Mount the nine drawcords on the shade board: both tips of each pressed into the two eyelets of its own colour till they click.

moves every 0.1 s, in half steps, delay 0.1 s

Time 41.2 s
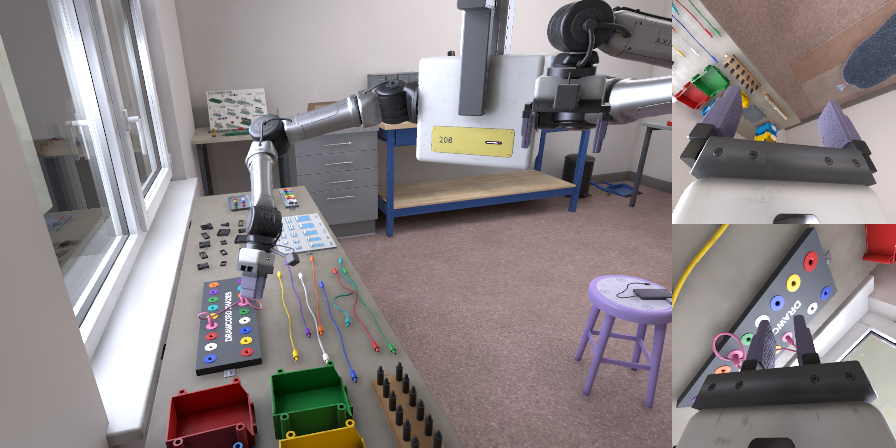C522 R442633469483586452473449418026e447555564 L589540425500600500587500450094e668515420

R530500486479522475500
R529500488479522475500
R529500488480520473500
R529500488480520473500
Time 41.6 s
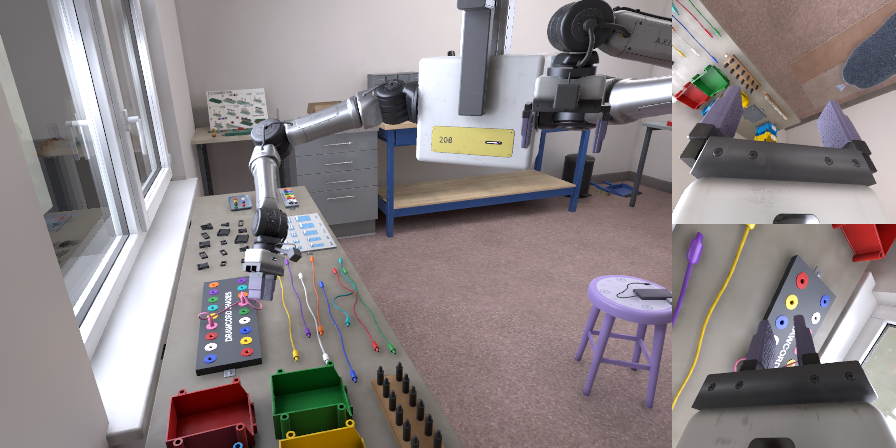C522 R448633467489581442451445432026e448558566 L589540425500600500587500450094e668515420

R530500486480518471500
R530500486482518471500
R530500486482518469500
R530500486481516469500
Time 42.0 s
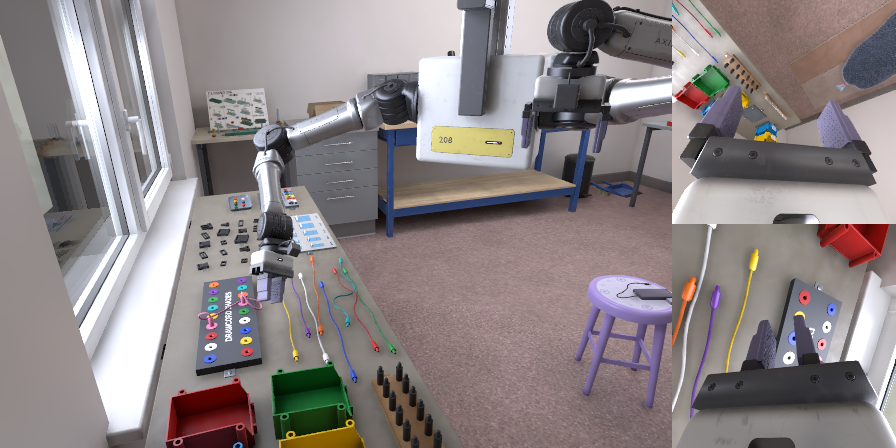C522 R454633464496574433432449448026e450563568 L589540425500600500587500450094e668515420

R527500488481514467500
R525500489483514467500
R521500490485514468500
R520502492485512466500
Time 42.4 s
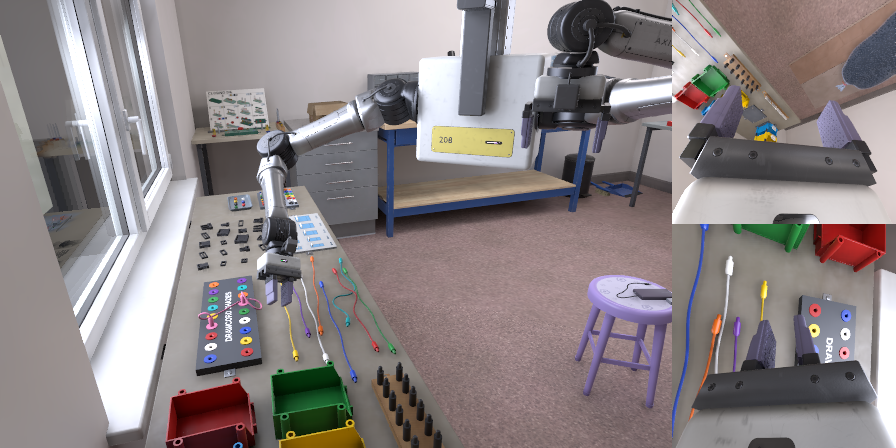C522 R460633461504565424416461462026e451568570 L589540425500600500587500450094e668515420

R516502493486512464500
R512510494488512464500
R509524496488510464500
R509542496490510463500e495490460
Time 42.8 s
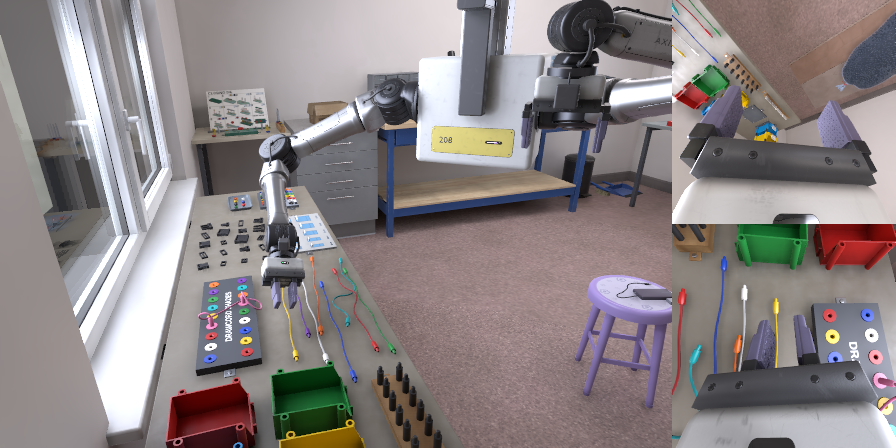C522 R463634460512555417406480473026e452570570 L589540425500600500587500450094e668515420

R505550497492508465500e497492452
R502538499495504478500e500498465
hold
hold
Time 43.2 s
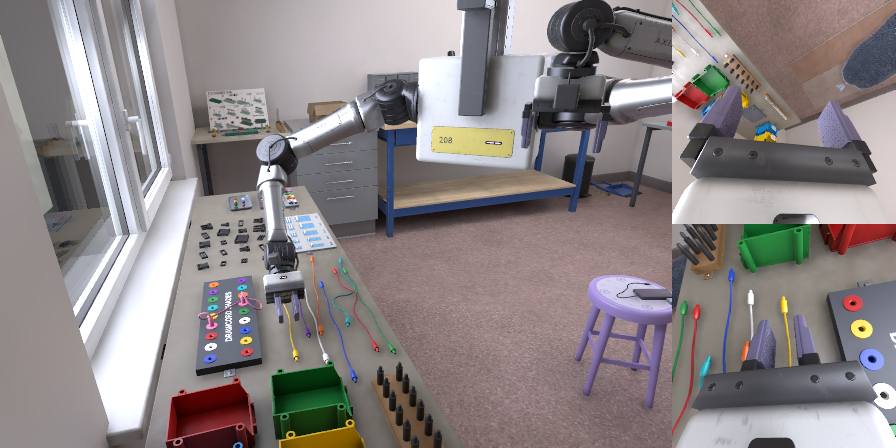C522 R464643459519546413402500479026e452569562 L589540425500600500587500450094e668515420

R500500502500500500500
hold
hold
R511510461
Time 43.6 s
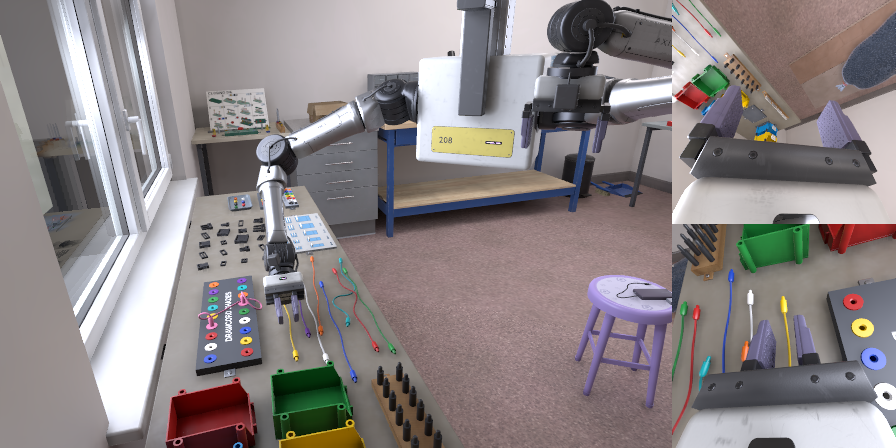C522 R464643459519545413402500479026e452569562 L589540425500600500587500450094e668515420

R521522425
R527530412
R518534432
R506534466
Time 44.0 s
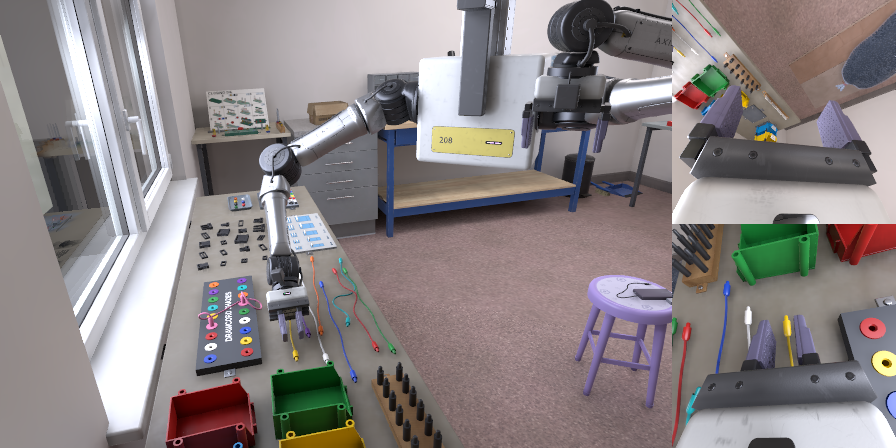C522 R468647446519545413402500479026e455573551 L589539425500600500587500450094e668515420

R501532488500502500474
R500524498
R502512499
hold
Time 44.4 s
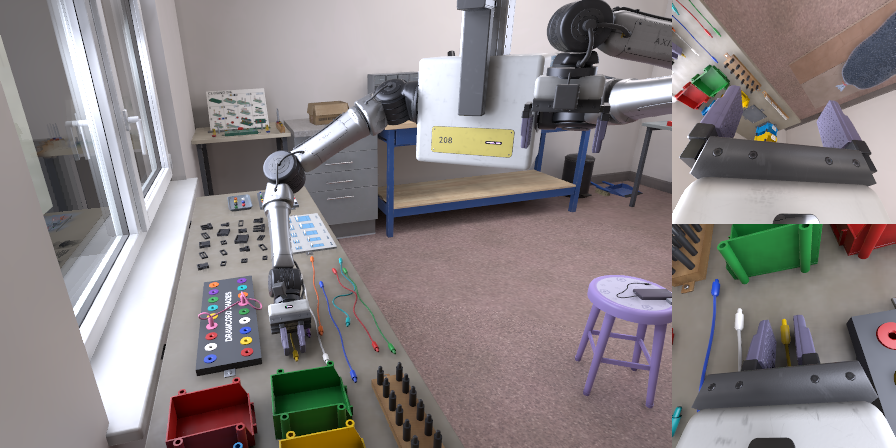C522 R468653443518545413402500480021e458577544 L589540425500600500587500450094e668515420

hold
hold
hold
hold
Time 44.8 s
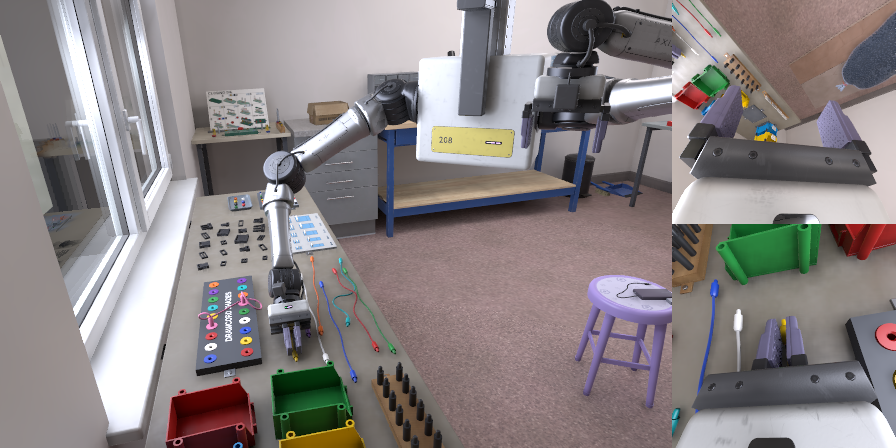C522 R468653443518545413402500480010e459577544 L589540425500600500587500450094e668515420

R502474500
R500444502501498502500
R491426502503496515500
R487432505506492528500
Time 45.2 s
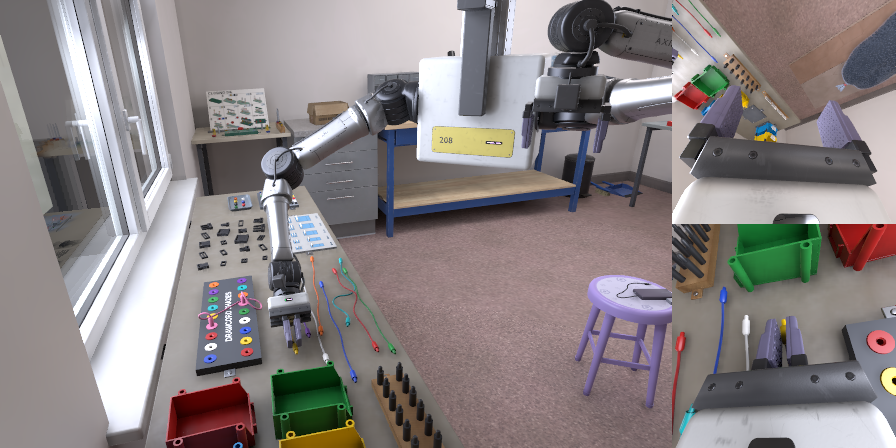C522 R468646443518546413402499479010e457575547 L589540425500600500587500450094e668515420

R481442512508490535500
R472448514510490537500
R463456518512492538500
R459462519512492536500e483466519
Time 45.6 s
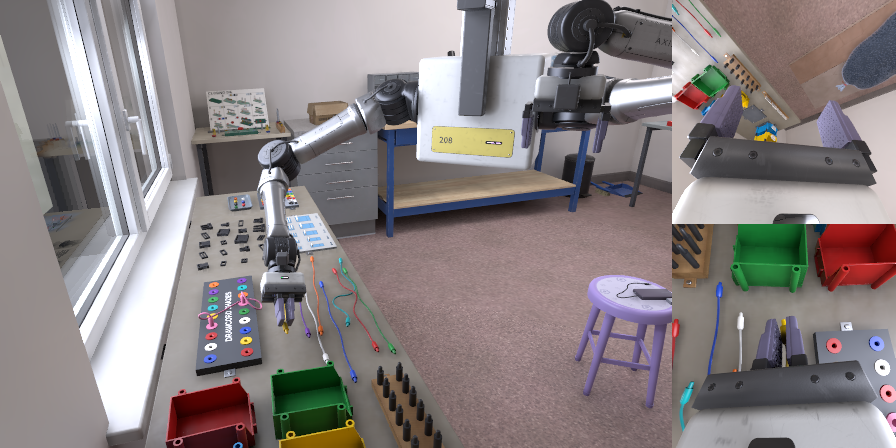C522 R463634446511555417407477472010e454572556 L589540425500600500587500450094e668515420

R459472519515494534500e483460510
R459478519517494535500
R459486519519496533500
R459492519521496534500
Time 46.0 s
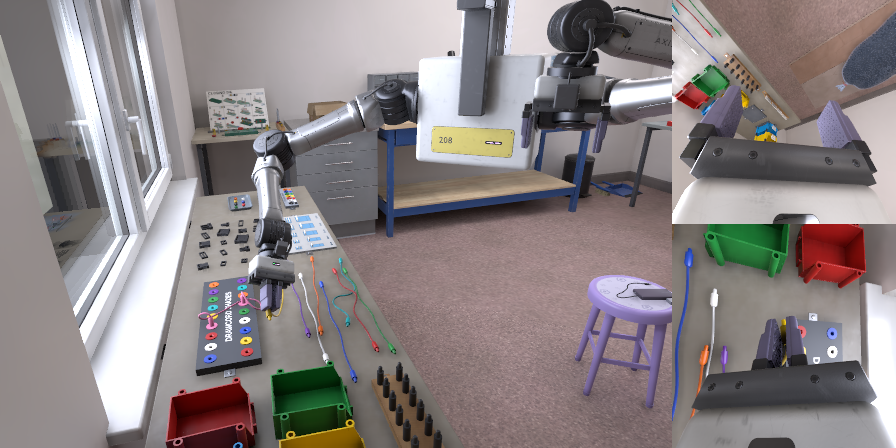C522 R455628450500565424417458464010e450565559 L589540425500600500587500450094e668515420

R459496517523498532500
R459498517526498531500
R461498516526498529500
R463498516529500527500
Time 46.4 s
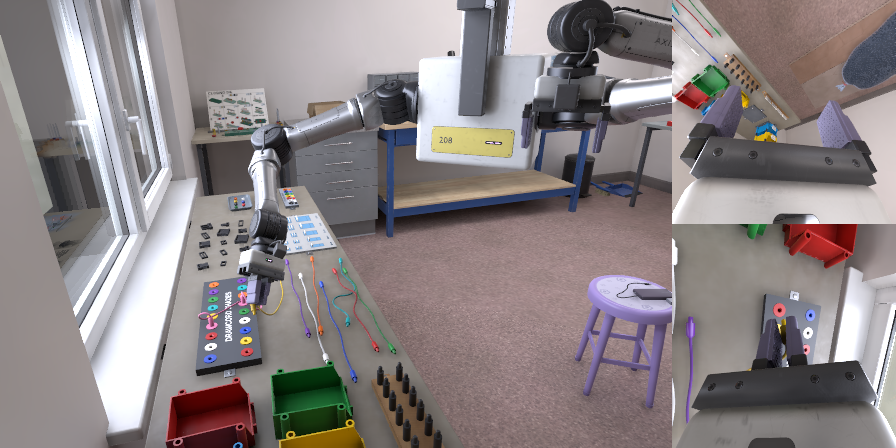C522 R447628453485575436428447455010e449560558 L589540425500600500587500450094e668515420

R471498512531500524500
R480498506534500522500
R490498500534498520500
R497500497535498518500
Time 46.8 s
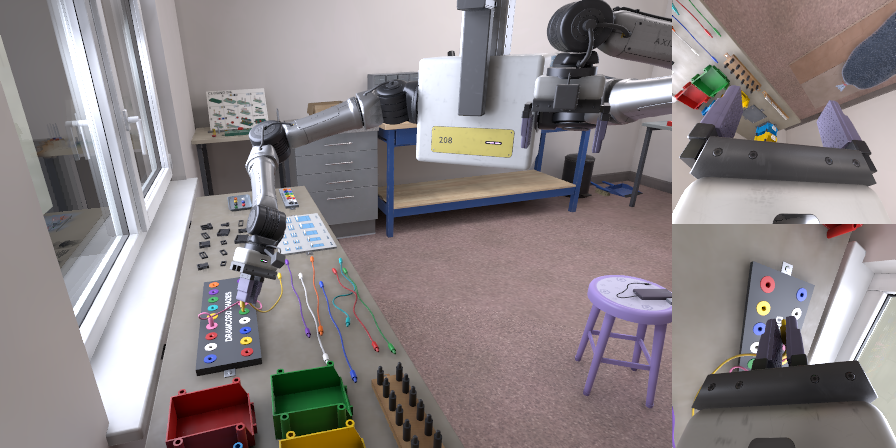C522 R441627456472584454437448442010e449557553 L589540425500600500587500450094e668515420

R501500494535498516500e507482442
R502498492536498514500
R500498492537496510500
R501500494539496509500
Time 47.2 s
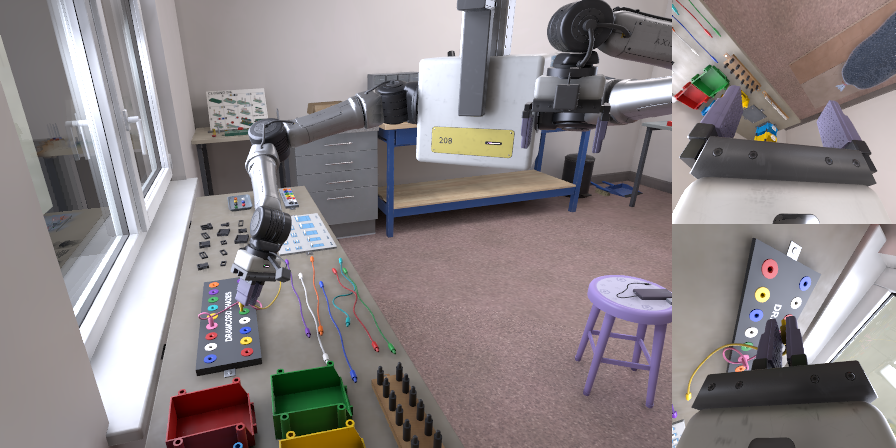C522 R441627454463590475444457429010e450554542 L589540425500600500587500450094e668515420

R501500494539494507500
R501502494537494507500
R499512494538492503500
R501524494538492503500
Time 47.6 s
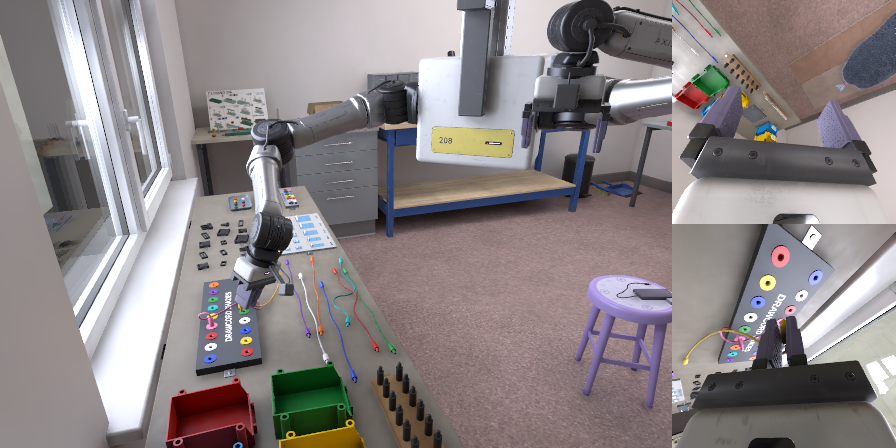C522 R441627453459591498449476418010e454553531 L589540425500600500587500450094e668515420

R501542494539490501500
R501556494535490500500
R500560498523494499500
R502556500
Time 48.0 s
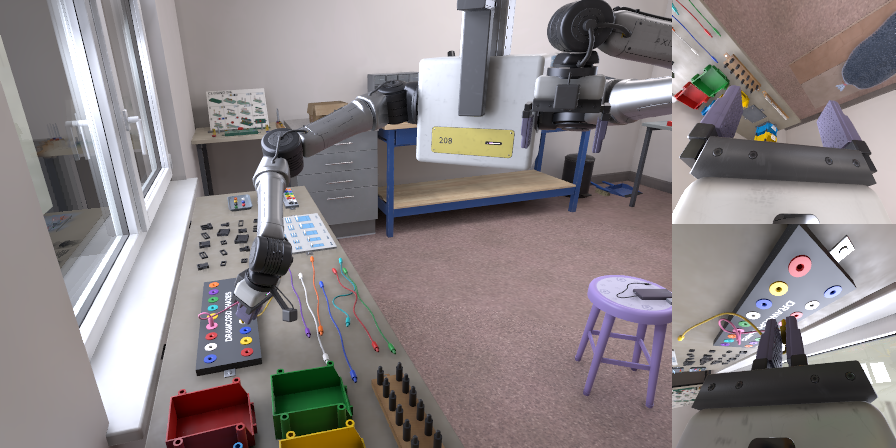C522 R441637452459589519455498411010e462557517 L589540425500600500587500450094e668515420

R500546502
R500536500
R500520498
hold
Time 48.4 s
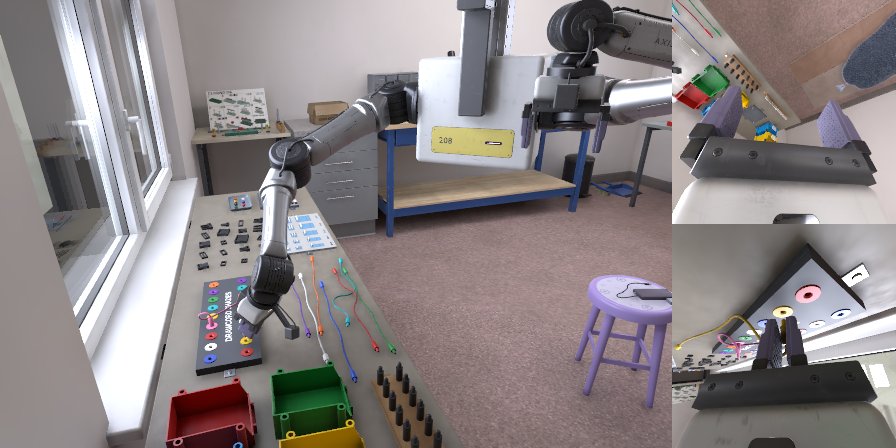C522 R442645452459589521455500411010e467563514 L589540425500600500587500450094e668515420

hold
hold
hold
R500506500
R502512500
